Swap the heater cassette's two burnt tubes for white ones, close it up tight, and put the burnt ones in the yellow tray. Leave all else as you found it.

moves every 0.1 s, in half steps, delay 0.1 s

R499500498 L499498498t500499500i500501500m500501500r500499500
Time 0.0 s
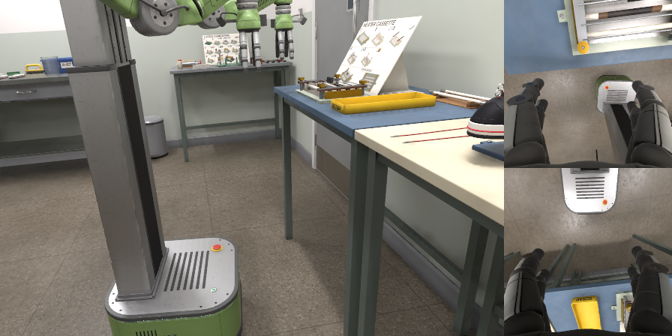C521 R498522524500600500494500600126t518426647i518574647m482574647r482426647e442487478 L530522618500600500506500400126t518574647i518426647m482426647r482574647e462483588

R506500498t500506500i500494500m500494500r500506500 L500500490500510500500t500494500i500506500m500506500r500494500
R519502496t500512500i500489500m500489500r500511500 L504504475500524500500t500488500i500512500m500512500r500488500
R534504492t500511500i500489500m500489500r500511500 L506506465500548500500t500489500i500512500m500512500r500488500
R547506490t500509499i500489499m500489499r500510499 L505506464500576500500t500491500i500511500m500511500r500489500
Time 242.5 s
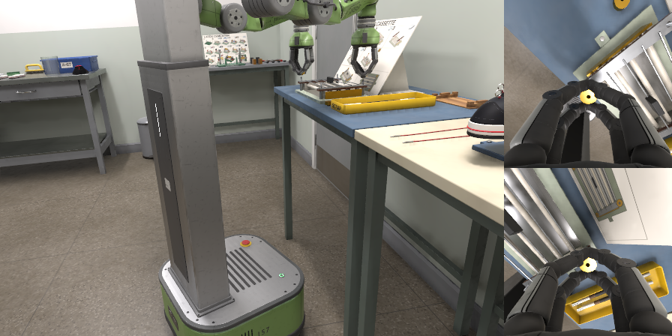C521 R596540572500600500595500469000t519498646i518504646m482503646r482496646e541486519 L547540622500600501585500447000t519504646i518498646m482497646r482503646e480488584

R496514498t499503498i500495498m500494497r500507497 L497514500499510498500t500488495i500516492m500517492r500483491
R499514498t499501499i500497499m500496498r500505497 L497514500500508500500t499488494i500516491m500517491r500482490
R499516498t499510495i500486493m500484492r500518491 L499516498t499491496i500512495m500512494r500487494
R499512498t499505497i500492496m500491495r500510495 L499512498t499494497i500508497m500508496r500491496
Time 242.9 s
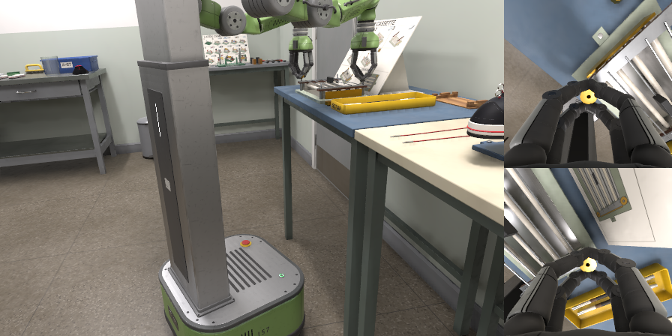C521 R595543573500600500595500468000t519498646i518504646m482503646r482497646e541488518 L546543622500600500581500441000t519504646i518498646m482497646r482503646e479490584

Rt499504498m500491496r500509496 Li500509496m500510495r500490495
Ri500493497m500492496r500508496 Li500508496m500509496
Rt499507497i500488495m500487494r500514493 Lt499492496i500511494m500512494r500488494
Rt499508496i500488494m500486493 Lt499489495i500514492m500516492r500484492
R498500497500528500500t499506497i500490495m500489494r500512494 L498500497500526500500t499490495i500514493m500515493r500485493
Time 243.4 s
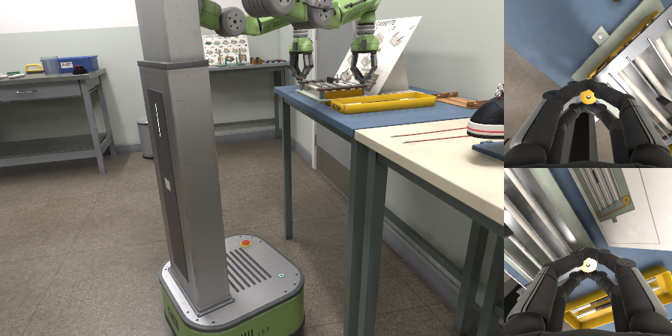C521 R596544573500600500595500468000t519498646i518504646m482503646r482497646e541488518 L546544622500600500581500441000t519504646i518498646m482497646r482503646e479490584

R498500497500574500500t499503498i500494497m500493496r500508496 L499500496500574500500i500515492m500515492r500484492
R498500497500608500500t499506497i500490496m500489495r500511495 L499500496502608499500t499492496i500512494m500513494r500486493
R498498497500620500500t499510494i500485492m500483491r500516491e501508502 L499500496502618499500m500512494r500487493e504524502
R498498497500620500500t499512494i500483491m500481490r500518490 L498500497501620502500t499491496i500515493m500514493r500485492
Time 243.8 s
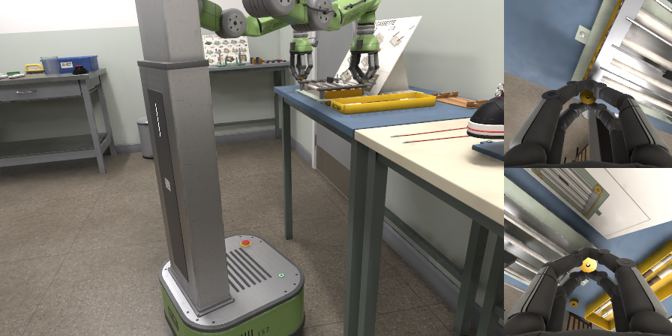C521 R596544573500600500561500421000t519497646i518504645m482504646r482498646e541491518 L546544622501600500536500407000t519503646i518496646m482497646r482503646e479493584

R498500497500620500500t499511494i500486492m500483491r500515491 L499500498501622502500t499492496i500515493r500486493
R496498498500620500500t499514493i500483491m500480489r500519489 L499500498500622500500t499493496i500514493m500513493
R496498498500620500500t499513493i500484492m500481490r500518490 L498500497500620500500t499494497i500512494m500510495r500488495
R497500500500620500500t499514493i500483491m500480489r500520489 L498500497500620500500t499493496i500514493m500512494r500486493
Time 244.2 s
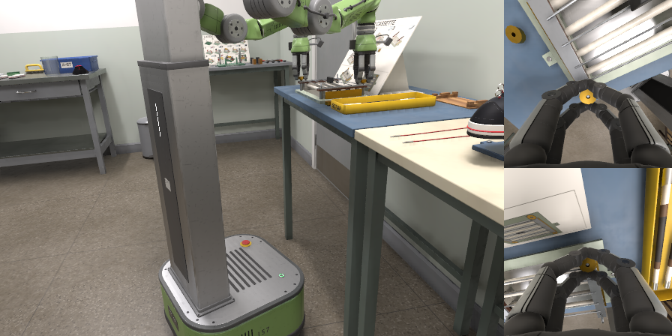C521 R596544572500600500477500403000t519496646i518503645m482503646r482497646e541494519 L547544622501600500449501414000t519503646i518496647m482497646r482504646e480497584

R497498500500622500500t499513493i500484492m500482490r500518490 L498500497501620502500t499491495i500516491m500515492r500484491
R498498497500620500500t499512494i500485492m500483491r500517491 L498500497501620502500t499492496i500516492m500515493r500485492
R499500498500620500500i500486493 L499500498500620500500t499490494i500519489m500518490r500482490
R499498498500620500500i500486492 L498498497500620500500t499489494i500521489m500519489r500481489
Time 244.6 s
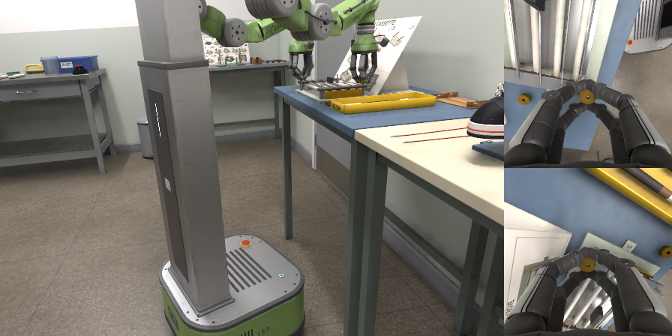C521 R595544573500600500410500457000t519496647i518503645m482503646r482497646e542498519 L547544622500600501401500486000t519502645i518496646m482497646r482503646e481500585

R498498497500620500500i500487493m500484492r500516492 L498498497501620502500t499490495i500519490m500518490r500481490
R498498497500620500500t499511494m500484492r500515492 L498500497501620502500t499487493i500523487m500521488r500478487
R498498497500620500500i500487493m500485492 L498498497500620500500t500488494i500522488m500519489r500479488
R498498497500620500500t499511495i500488494r500514492 L498500497500620500500t500487493i500526486m500521488r500475486
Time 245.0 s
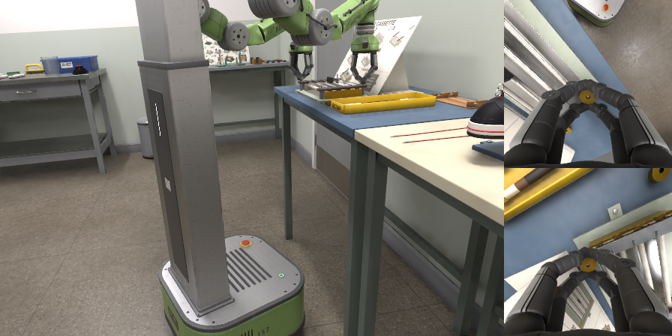C521 R596544573500600500410500544000t519496646i518504645m482503647r482497646e542501520 L547544622500600500427500568000t519502645i518496647m482498646r482504647e481503585

R498500497501620502500t499517491i500480489m500477486r500523487e505504504 L498500497503620500500e504506502
R498498497501620502500 L498498497503620500500t499487493
R498498497500620500500 L496500498501622502500t499492496i500516491m500513493r500484491e503498500
R496498498500620500500t500510495i500488494m500485492r500513493 L497500500500620500500t499494497i500514493m500511495r500485493
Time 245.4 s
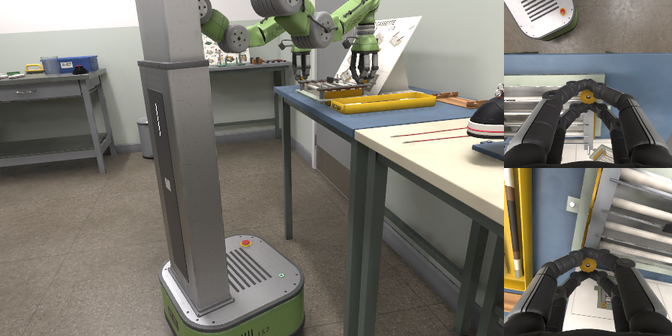C521 R596544573500600500478500597000t519497646i518503645m482504647r482498646e542503520 L547544622500600501507499600000t520502645i518495647m482498645r482505648e482504585

R496498498500620500500t500509496i500489495m500486493r500511494e502504503 L499500498500620500500t499493497i500514492m500511494r500485492e504500502
R496498498501620502500t499516491i500480489m500475486r500521487 L499498498503620500500t499487493i500526485m500520488r500473485
R497498500501620502500 L499498498502620499500e501498502
R497498500500620500500 L499498498500620500500
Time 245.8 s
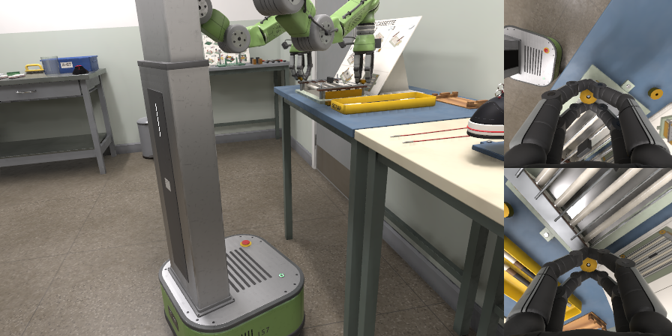C521 R596544572500600500562500578000t519497646i518504646m482505647r482499645e543504520 L547544622500600501582499557000t519502645i518495647m482499645r482505647e482505585

R497498500500620500500t499508496i500490495m500486493r500509495 L499498498500620500500
R499498498500592500500t499506497i500492496m500487494r500507496 L499498498500594500500t499489494i500523487m500517490r500476487
R499496498500546500500t499498499i500500499m500496497r500498499 L499496498500546500500t499499498i500510494m500505496r500490493
R499496498500486500500t499490500i500509501m500507499r500489501 L499496498500486500500t499510501i500495498m500491501r500505498
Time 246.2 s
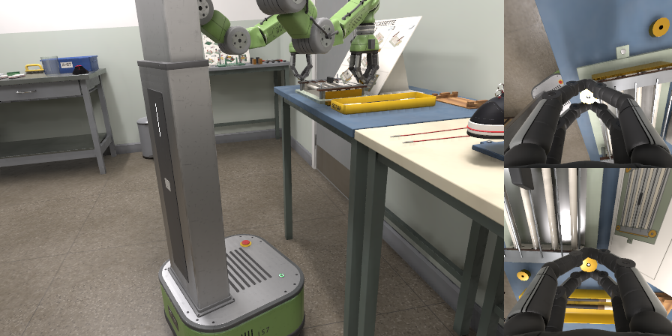C521 R595544573500600500599500516000t519497646i518504645m482505647r482498645e543506521 L546544622500600500599500486000t519502645i518495647m482499645r482506648e482506586

R498496497502426499500t499487501i500512502m500511500r500486502 L500496497502426499500t499513501i500489499m500486501r500510499
R498494497502392499500t500487501i500513502m500513501r500486502 L500494497502392499500t499513502i500486501m500485502r500513501
R498498497500382500500t500494501i500508501m500510501r500491501 L496498498500382500500i500487501m500488501r500510501
R499498498500380500500t500499500i500502500m500504500r500497500 L496500498500380500500t500502501m500495501r500504501
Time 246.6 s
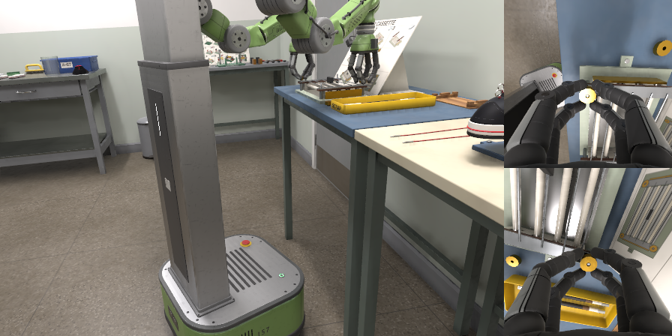C521 R595544572500600500575500566016t518484647i518515647m482515647r482485647e543504520 L547544622500600501591500540014t518516647i518486646m482485646r482514646e482503585

R499500498500380500500m500500499e500494500 L499500498500380500500i500499500m500499500r500501500
R500498500500380500500m500498500r500501500 L500498500499380498500t500499500i500502500m500502500r500499500
R500498500500380500500 L500498500499380498500
R499500498500380500500 L499500498500380500500
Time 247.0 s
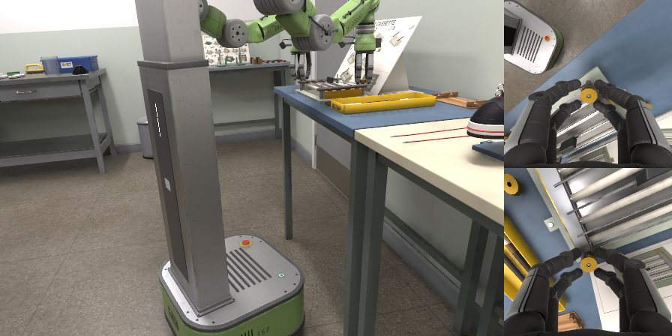C521 R596544573500600500496500600017t518484647i518516647m482516646r482483647e543502520 L547544622501600500525500597017t518516647i518483646m482483647r482516647e480498585

R498498497500380500500e499494498 L498498497500380500500e500488500
R498498497502380499500 L496498498499380498500
R497498500502380499500 L499498498499380498500
R499498498499380498500 L499498498500382500500
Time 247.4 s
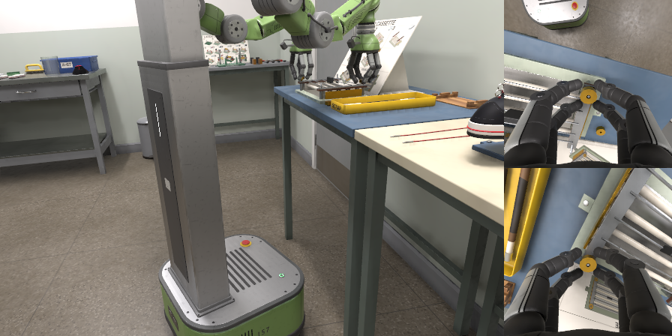C521 R595544572499600501419499559016t518484647i518516647m482516647r482484647e542501520 L546544622501600500440500580016t518516647i518484646m482484646r482516647e480495584

R499498498499380498500 L499498498500382500500
R499500498500380500500 L497500500500380500500
R499498498500382500500 L499498498499380498500
R499498498500380500500 L499498498499380498500
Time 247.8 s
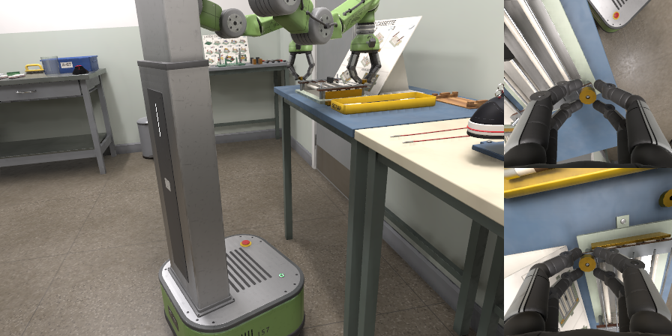C521 R596544572500600500403500474016t518484647i518516647m482516647r482484647e542498519 L546544622500600500400500504016t518516647i518484646m482484646r482516647e479490584

R499498498502380499500 L499498498500380500500e501494502
R497500500502380499500 L499498498500380500500
R499498498500380500500 L500498500500380497500e501504502
R499498498500380500500 L499500498499380498500
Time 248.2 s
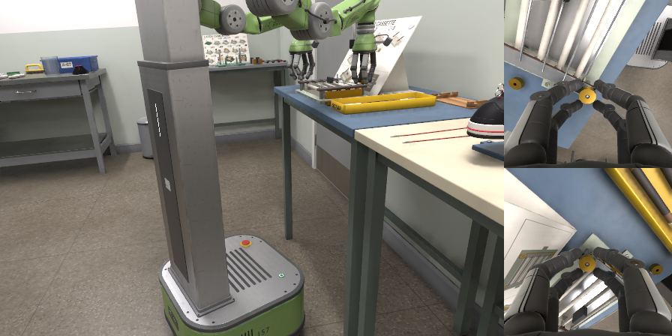C521 R595544573500600500460500408016t518484647i518516647m482516647r482484647e541494519 L547544621500600500434500424016t518516647i518484646m482484646r482516647e479489584

R499498498500380500500 L499498498500380500500e503506500
R499498498502380499500t500505500i500494500m500495500r500506500 L497498500500380500500t500494500i500504500m500505500r500495500
R499498498502380499500 L499498498500380500500e501504502
R498500497500382500500t500505500i500494500m500494500r500506500 L499500498499380498500t500494500i500504500m500505500r500495500
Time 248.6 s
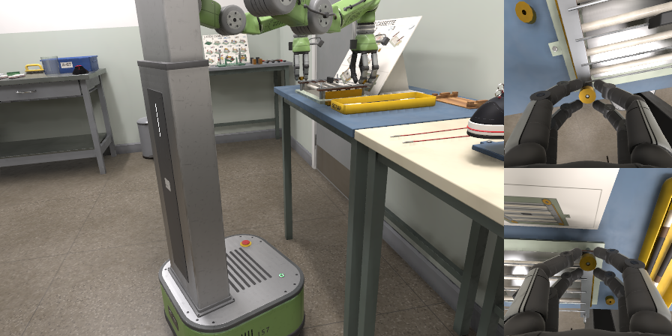C521 R595544572500600500546500411012t518486647i518514647m482514647r482486647e541491518 L546544622500600500518500402012t518513647i518485646m482486647r482514647e479489584

R499500498500382500500t500505500i500494500m500494500r500506500 L499502498500380500500t500494500i500504500m500505500r500495500e500500500
R499500498500406500500t500505500i500499500m500494500r500506500 L499502498500406500500t500494500i500504500m500505500r500495500
R499500498500454500500t500505500i500500499m500494499r500506499 L499500498502454499500i500504500m500505500r500495500
R496500498500488500500t500502499i500495498m500496498r500504498 Lt500499499i500505500m500505500r500495500
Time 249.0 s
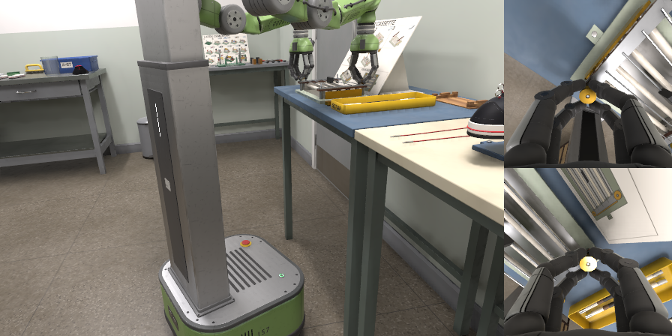C521 R596544573500600500594500466001t518492647i518510647m482507647r482493647e541488518 L547544622500600500580500440001t518507647i518490646m482491647r482508647e479488584

Rt500507496i500485494m500488494r500512493 L496498498500500500500i500505500m500500499
Rt500509495i500481492m500484492r500517491 Lt500497499i500503500m500502499r500498499
Rt500510494i500480490m500482490r500518490 Lt500491496i500508496m500510495r500490495
R498498497500528500500t500512494i500479489m500480489r500520489 L499498498500526500500t500487494i500514492m500517492r500484491
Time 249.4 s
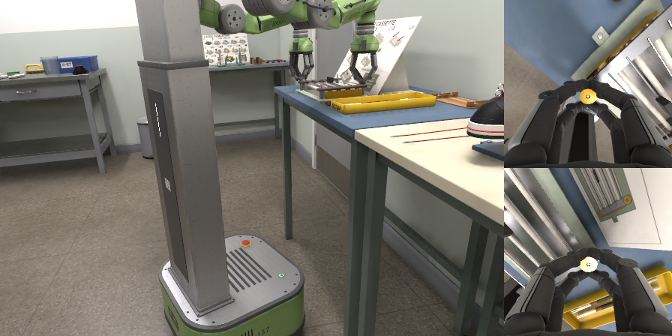C521 R596545573500600500595500468000t519495645i518506646m482506646r482495646e541488518 L547544622500600500581500441000t518507647i518492647m482492647r482506647e479488584

R498498497500576500500t500512493i500478488m500479488r500521488 L499498498500574500500t500486493i500515491m500518491r500483491
R496498498500608500500r500522488e504506502 L498498497500608500500i500515492m500518491r500483491e504522502
R496496498500620500500 L499496498502620499500t500489494i500515492m500517491r500483491
R496496498500622500500t499511495 L499496498502620499500t499488494i500518491m500518490r500481489
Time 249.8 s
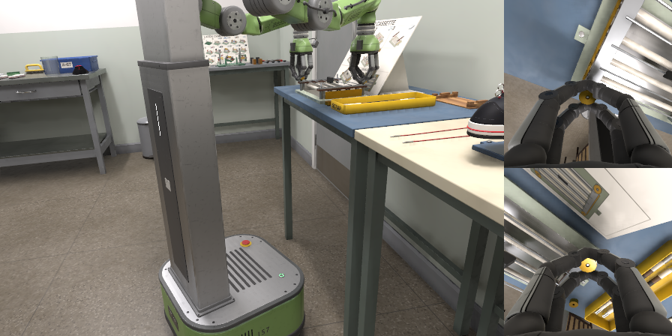C521 R596545573500600500562500422000t519497644i518503645m482504645r482498644e541490518 L547545622500600500536500407000t519501645i518495645m482497645r482504646e479492584

R496496498500622500500 L499496498500620500500t499488493i500519489m500519489r500479488
R496498498500620500500 L499496498500620500500
R497498500500622500500e502508503 L499496498500620500500i500520489e508522504
R496496498500622500500t499513493m500480489 L499496498503620500500
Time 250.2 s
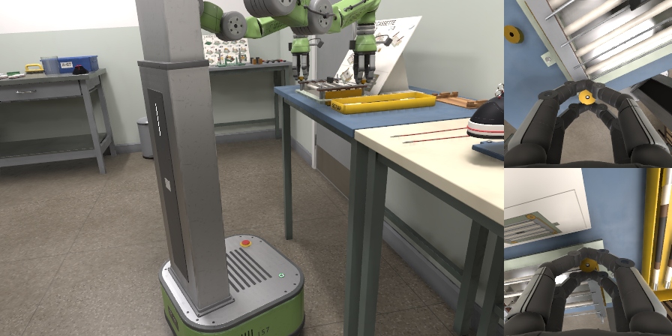C521 R596545572500600500478500403000t519495645i518502645m482504645r482498645e541493519 L546545622500600500449500414000t519500644i518494645m482498645r482504646e480496584

R498496497500620500500 L499496498502620499500
R499498498500620500500 L499496498500620500500
R499498498500620500500 L499496498501620502500
R499496498500620500500 L500496497501620502500
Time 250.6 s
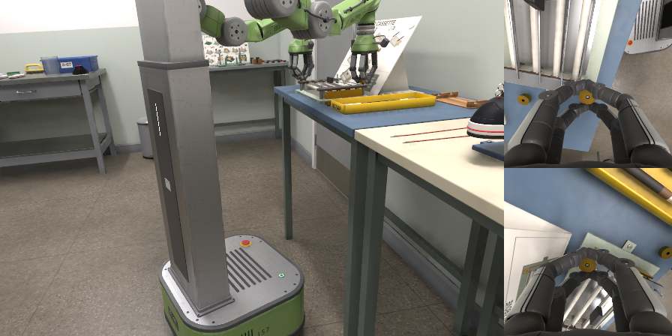C521 R595545573500600500410500457000t519495646i518502645m482504645r482498645e541496519 L546545622501600500401501486000t519500644i518494646m482498645r482505646e480499584

R499498498500620500500 L499498496500620500500
R498498497500620500500 L498498497500620500500
R498496497500620500500 L498496497501620502500
R498498497500620500500 L498496497501620502500
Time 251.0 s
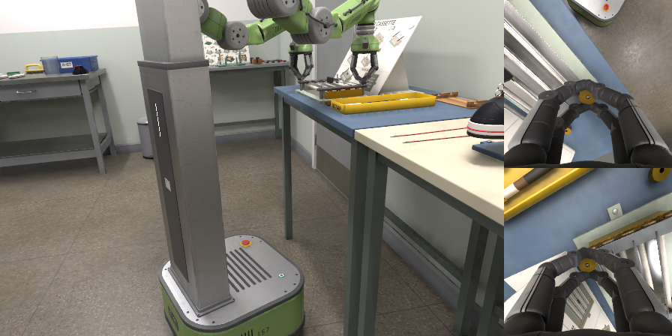C521 R595545573500600500410500543000t519494646i518502644m482505646r482498645e542500519 L547545622501600500427500568000t519500644i518493646m482498644r482505646e481503585

R498498497500620500500 L498496497500620500500
R498498497500620500500m500479488 L498496497500620500500
R498498497500620500500e505504504 L498498497502620499500e503500500
R498498497501620502500 L498498497502620499500
